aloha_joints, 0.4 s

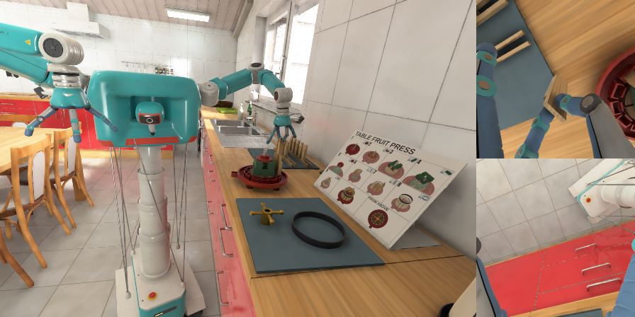R joints 105 74 -88 122 111 -82 -30, 372 -240 246, 1 0 -100, -13 99 0, 126, tips 0 -95 108, 95 0 109, 0 95 109, -93 0 110. L joints 54 120 -70 118 -82 71 11, 284 575 168, 0 15 -99, 100 -5 -1, 2, tips 0 8 122, 80 0 120, 0 -7 123, -83 0 119. Torso joints 532. Base. Camera 1104 -154 416, -81 48 -32, 49 87 8
[0.949, 2.087, -1.222, 2.051, -1.427, 1.238, 0.191, 0.02, 0.000, 0.008, 0.122, 0.080, 0.000, 0.120, 0.000, -0.007, 0.123, -0.083, 0.000, 0.119, 1.831, 1.285, -1.534, 2.128, 1.935, -1.427, -0.532, 1.00, 0.000, -0.095, 0.108, 0.095, 0.000, 0.109, 0.000, 0.095, 0.109, -0.093, 0.000, 0.110, 0.532, 0.000, 0.000, 0.000]

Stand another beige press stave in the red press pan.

[0.985, 1.948, -1.119, 2.178, -1.494, 1.251, -0.253, 0.00, 0.000, -0.007, 0.113, 0.075, 0.000, 0.121, 0.000, 0.016, 0.106, -0.085, 0.000, 0.118, 1.831, 1.286, -1.533, 2.129, 1.935, -1.426, -0.532, 1.00, 0.000, -0.095, 0.108, 0.095, 0.000, 0.108, 0.000, 0.095, 0.109, -0.095, 0.000, 0.108, 0.532, 0.000, 0.000, 0.000]
